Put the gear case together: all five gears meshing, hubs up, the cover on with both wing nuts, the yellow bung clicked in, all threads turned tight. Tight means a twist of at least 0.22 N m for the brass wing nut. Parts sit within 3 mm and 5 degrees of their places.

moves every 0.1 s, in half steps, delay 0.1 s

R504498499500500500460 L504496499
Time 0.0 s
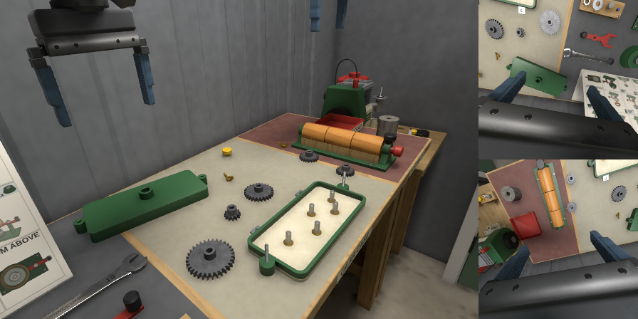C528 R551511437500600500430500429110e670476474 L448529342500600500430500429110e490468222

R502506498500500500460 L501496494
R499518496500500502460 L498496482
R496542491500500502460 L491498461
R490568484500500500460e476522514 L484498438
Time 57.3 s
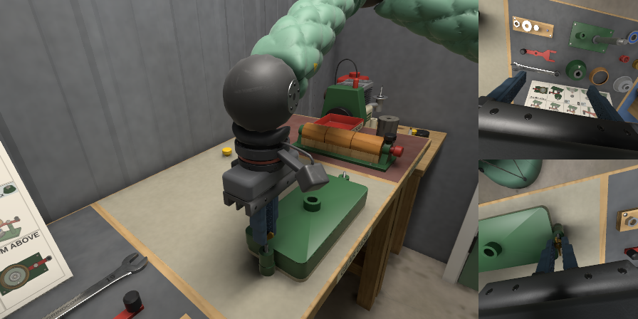C528 R501577326500600500434500425014e571484425 L429528282500600500430500429110e498503180

R504514499e488512494
R502510500e488510492
R502510500e488512494
Re491512496
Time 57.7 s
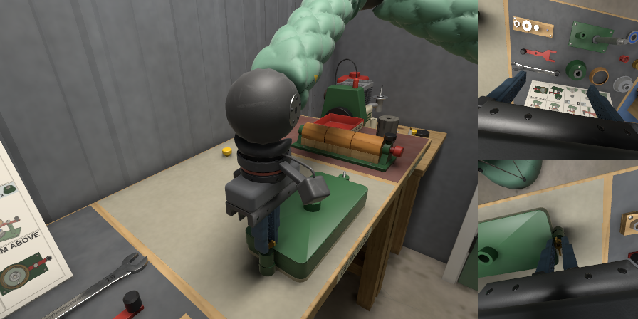C528 R502581326500600500434500425014e570485425 L429528282500600500430500429110e498503180

hold
hold
hold
R500500502500530500500
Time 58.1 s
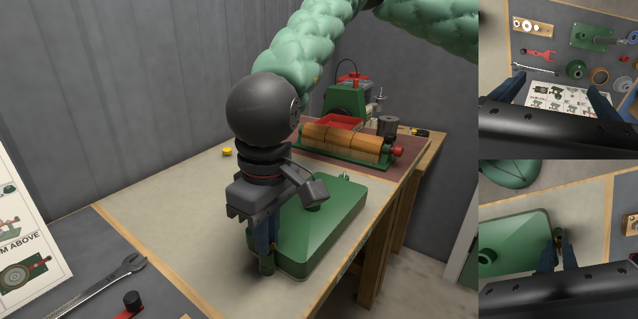C528 R502581326500600500434500425014e570486425 L429528282500600500430500429110e498503180

R500500502500560500500
R500500500500580502500e503466469
R500500500500592502500
R500500500500594500500e505456458
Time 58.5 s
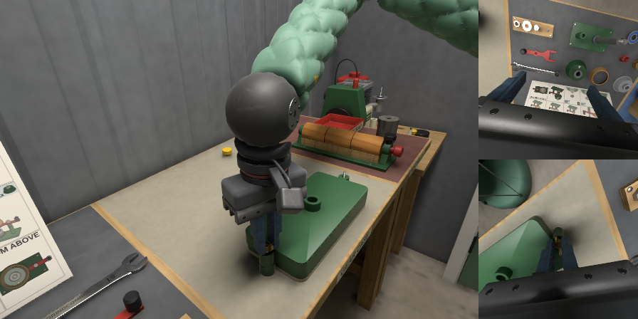C528 R502581326500600500405500468014e572478420 L429528282500600500430500429110e498503180

R500500502500596502500
R500500502500596502500
R500500502500594500500e506456447
R500500502500588500500
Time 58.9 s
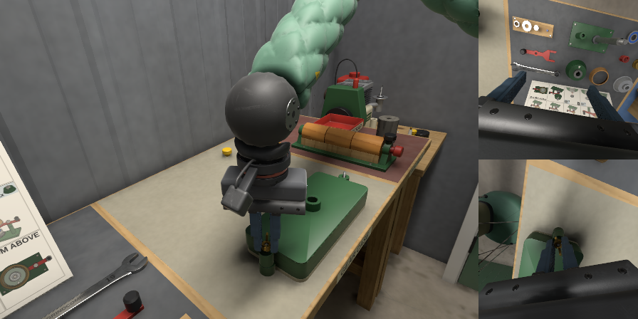C528 R502581326500600499404500528014e574470414 L429528282500600500430500429110e498503180

R500500502502572502500
R500500502502544502500
hold
R502500502500504500500
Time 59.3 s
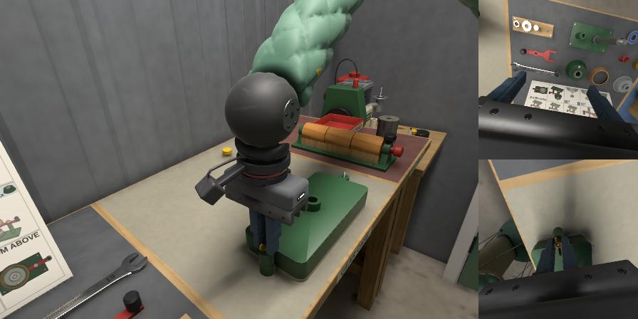C528 R501581326500600500424500565014e577462406 L429528281500600500430500429110e498503180

hold
hold
R502500502500500502529
hold
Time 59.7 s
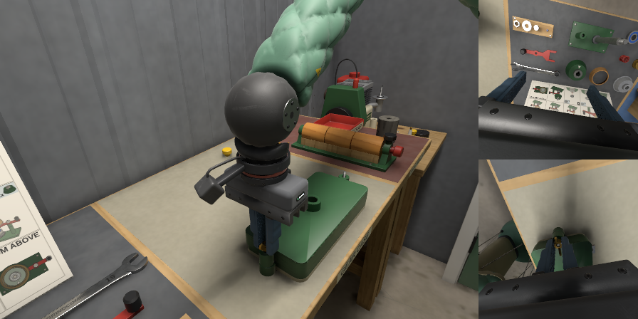C528 R501581326500600499425500566014e577462406 L429528282500600500430500429110e498503180

hold
hold
R502494500
R498486500
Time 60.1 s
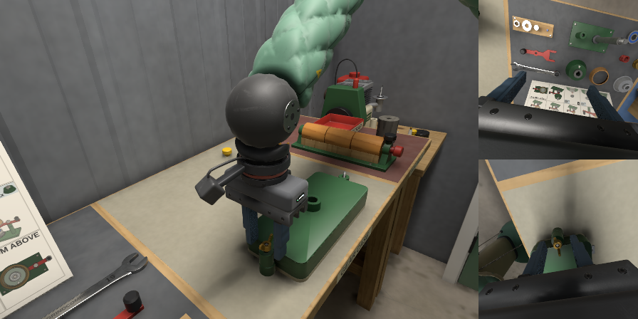C528 R501582326500600500425500566043e577461405 L429528282500600500430500429110e498503180

R492480502500498500500
R478484495500490500500
R466492487500482500500
R463498490500480500500
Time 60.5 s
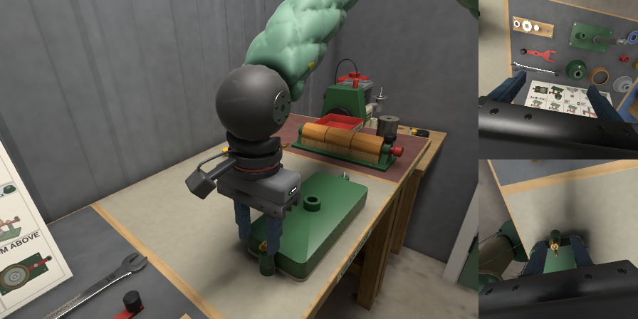C528 R497579325500600500420500560043e575464406 L429528282500600500430500429110e498503180

R466498502500478500500
R476496520500478500500
R489496531500478502500
R503496538500476502500
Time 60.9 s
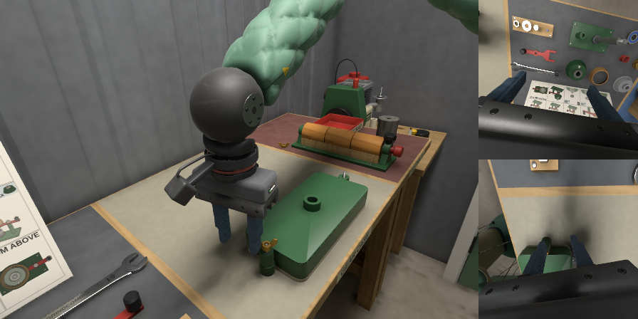C528 R491579327500600500413500549043e572468408 L429528282500600500430500429110e498503180

R519498537500476500500e505514530
R527498529500478500500e508510527
R534496515500478500500
R536498496500476500500
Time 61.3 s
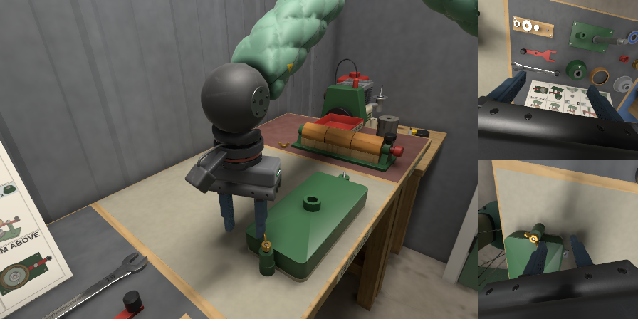C528 R494579334500600499406500533043e575470415 L429528282500600500430500429110e498503180

R532498478502476500500
R522498462502478500500
R510498453500478500500
R497498449500478500500
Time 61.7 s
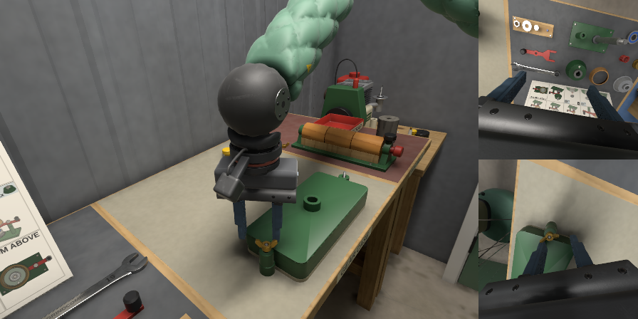C528 R499579329500600500401500517043e575470416 L429528282500600500430500429110e498503180

R485496454500478500500
R476498467500478500500
R470498484498478500500
R471498507498476500500e477532499
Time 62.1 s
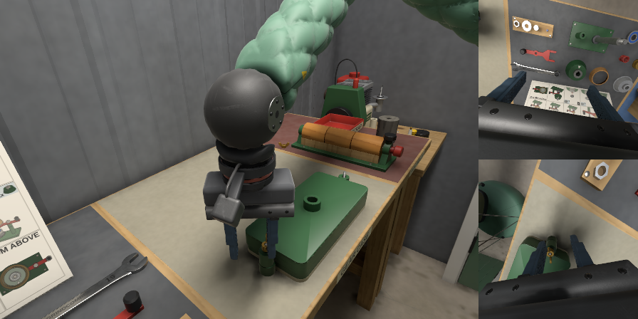C528 R495579320500600500400500500043e570474411 L429528282500600500430500429110e498503180

R474496522500476500500e483530508
R483496535500478502500e492528520
R497498540500478502500e498524529
R511498539500478502500
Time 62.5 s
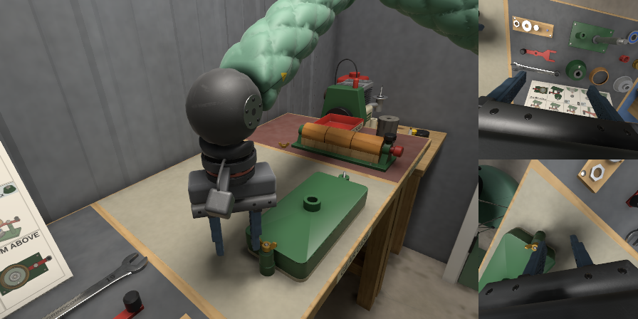C528 R490579325500600500401500483043e568479414 L429528282500600500430500429110e498503180

R525496529500476500500
R533498509500476500500
R537496493500478500500
R537498475502478500500
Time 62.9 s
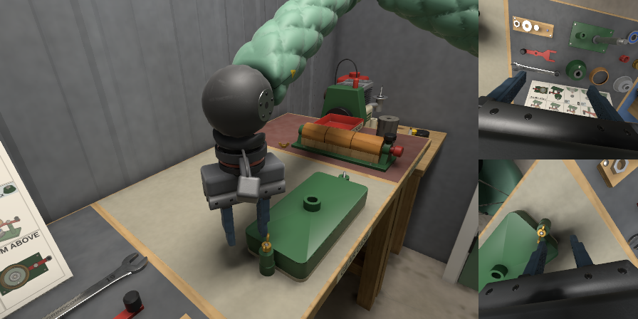C528 R495579329500600499406499467042e571480421 L429528282500600500430500429110e498503180

R534498461502476500500
R522498454500478500500e477512472
R512496452500478500500e472516469
R495496460500478500500e469522472
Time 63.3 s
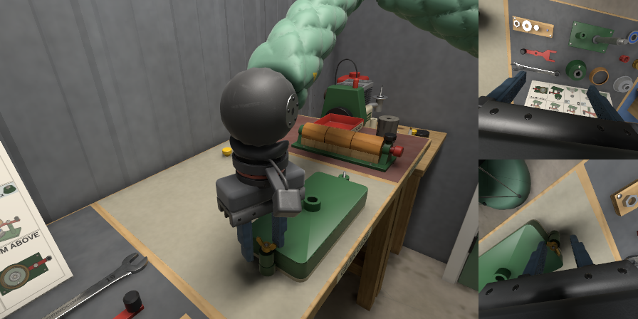C528 R500580322500600500413500451043e570480419 L429528282500600500430500429110e498503180

R481498471500478500500e468528477
R471498490498478500500e475532487
R467498508498478500500
R470496523500478500500
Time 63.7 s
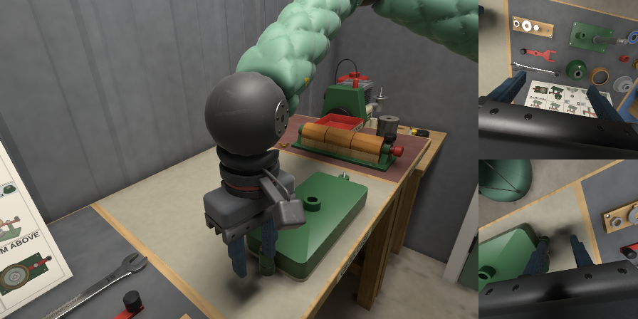C528 R496579317500600500422500437043e565484416 L429528282500600500430500429110e498503180

R479496532500478500500
R492498535500476502500
R510498533500476502500
R528496524500478500500
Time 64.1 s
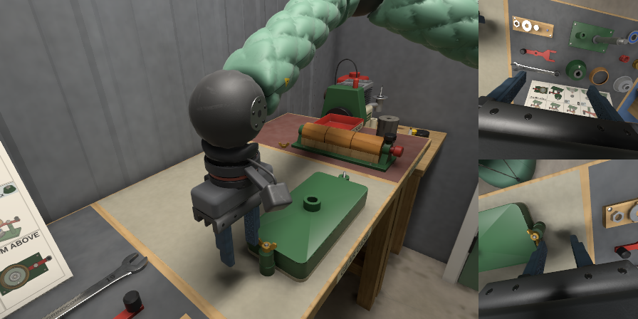C528 R492580323500600500434500425043e565488420 L429528282500600500430500429110e498503180

R538496512500478500500
R547496498500476500500
R549498483500476500500e498502498
R544498469502478500500
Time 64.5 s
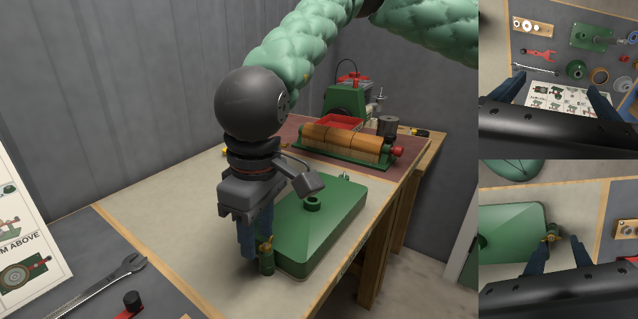C528 R499579325500600499447499415043e568489426 L429528282500600500430500429110e498503180

R532498462502478500500
R513498460500478500500
R494498466500478500500
R479498478500476500500
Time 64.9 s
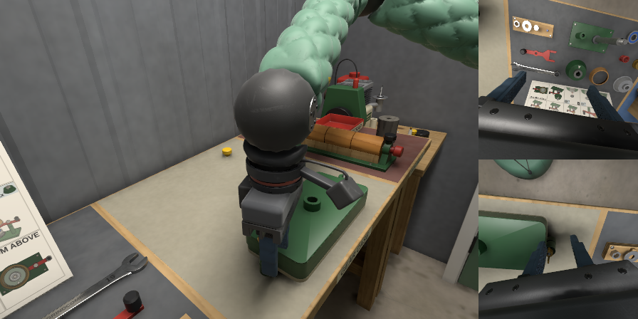C528 R504579317500600500462500408043e567489423 L429528282500600500430500429110e498503180

R469498489498478500500
R464496502498478500500
R465496516500478500500
R478496528500478500500
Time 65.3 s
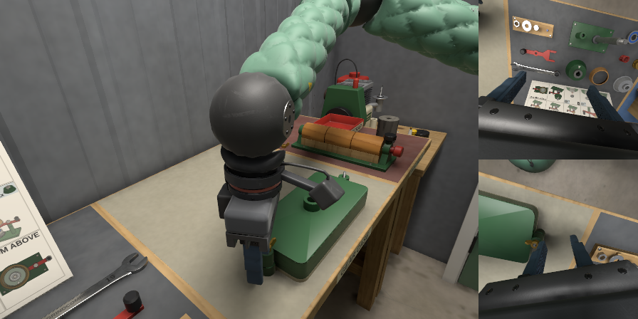C528 R497579316500600500478500402043e563493420 L429528282500600500430500429110e498503180

R493496532500476502500
R513496532500476502500e507512523
R531498528500478500500e512508524
R543498519500478500500
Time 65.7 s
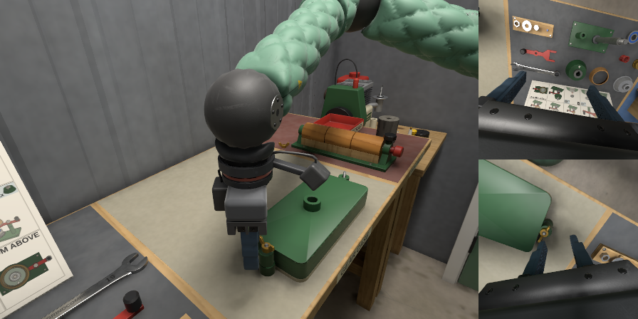C528 R497579322500600500495500400043e564496425 L429528282500600500430500429110e498503180

R553498508500478500500
R552498494500478500500
R542498488502480500500
R511498502502486500500
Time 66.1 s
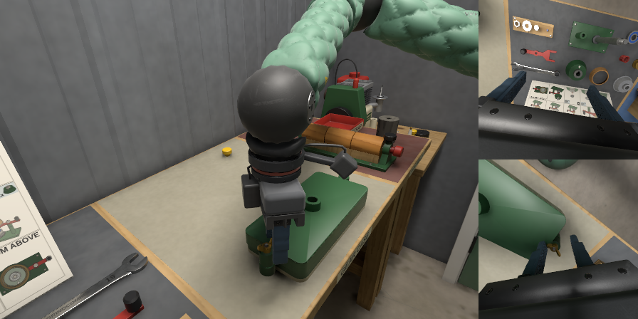C528 R507580323499600500513500401043e568496431 L429528282500600500430500429110e498503180

R480500521
R470508523
R476514512
R488510501
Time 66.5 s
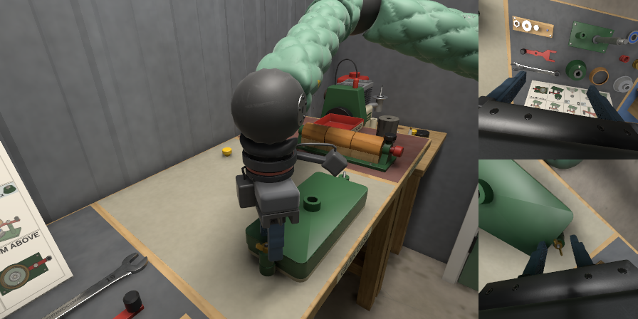C528 R503581326500600500515500401043e567499432 L429528282500600500430500429110e498503180

hold
hold
hold
R502496502500500500460
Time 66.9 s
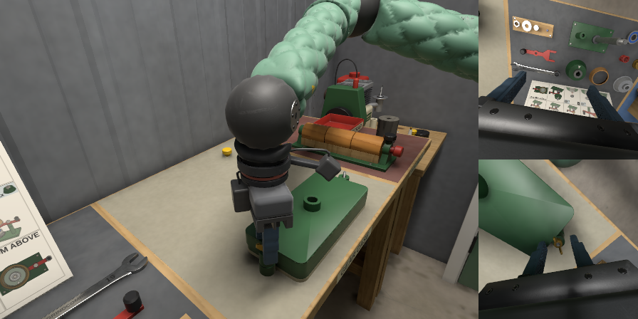C528 R501582326500600500515500401043e566500431 L429528282500600500430500429110e498503180

R502498502500500500460
R502498500500500500460
R502496500500500500472e494502493
R502496502
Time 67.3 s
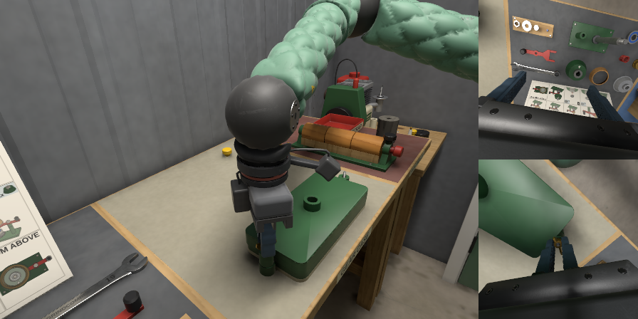C528 R501582326500600500515500401014e566500431 L429528282500600500430500429110e498503180

hold
R502496502500504500500
R502496502500530500500
R502496502500558500500
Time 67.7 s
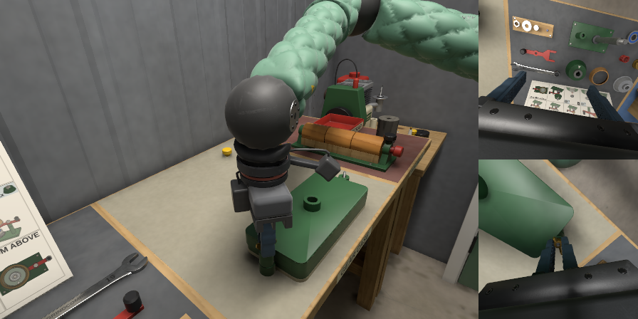C528 R501582326500600500512500401014e567499431 L429528282500600500430500429110e498503180

R502496502500580502500e502470481
R502496502500590502500
R502496502500596500500e504458472
R502496502500596500500
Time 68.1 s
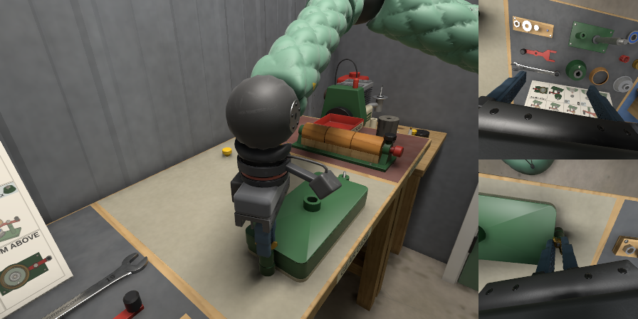C528 R501582326500600500456500410014e568493428 L429528282500600500430500429110e498503180

R502496500500598500500
R502496500500596500500e505458466
R502496500500596500500
R502496500500594502500
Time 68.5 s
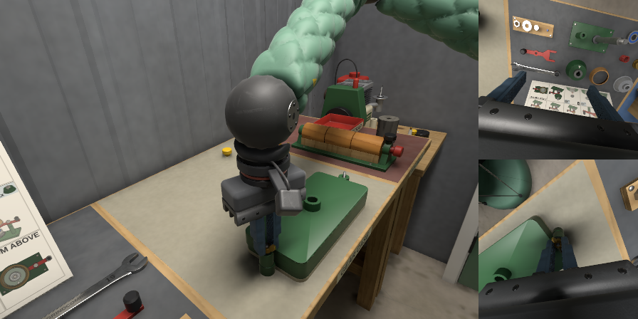C528 R502582326500600499408500460013e570482423 L429528282500600500430500429110e498503180

R502496500500588502500e505460460
R502496500500574500500
R502496500500546500500
R502496500500520502500
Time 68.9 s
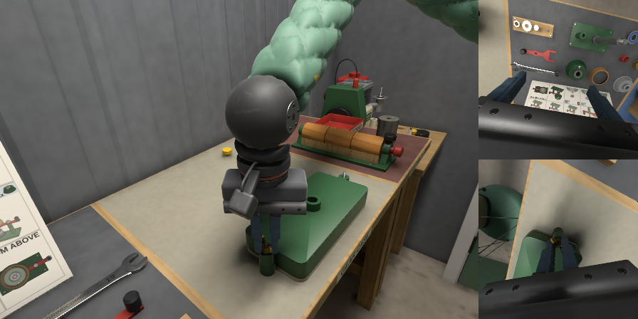C528 R502582326500600500401501517013e573472416 L429528282500600500430500429110e498503180

hold
hold
R502496500500504502517
hold
hold
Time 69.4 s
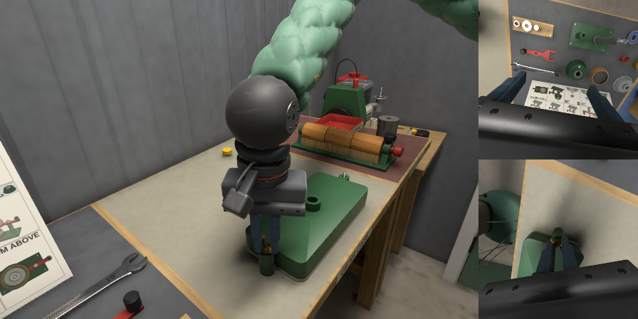C528 R502582326500600500402500519029e574472415 L429528282500600500430500429110e498503180

hold
R502494502
R502484502
R503472503
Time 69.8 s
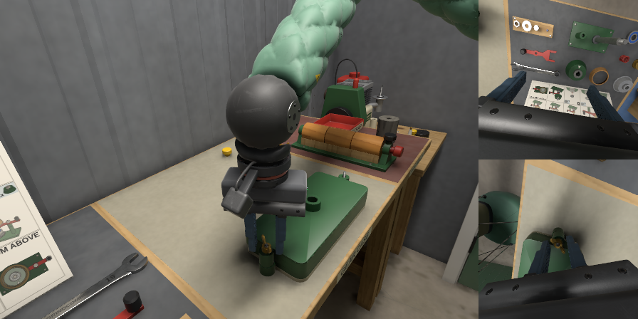C528 R501582326500600500402500520030e574471415 L429528282500600500430500429110e498503180

R506464519500494500500
R511464540500486500500
R517470572500474500500e530510559
R522480596500468500500
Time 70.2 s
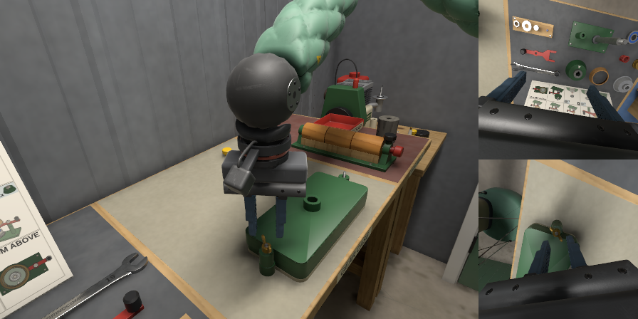C528 R502576330500600500401500515030e578470420 L429528282500600500430500429110e498503180

R525486609500464500500
R525490609500462500500
R523492610502462500500e547534581
R523494610502462500500e550532575
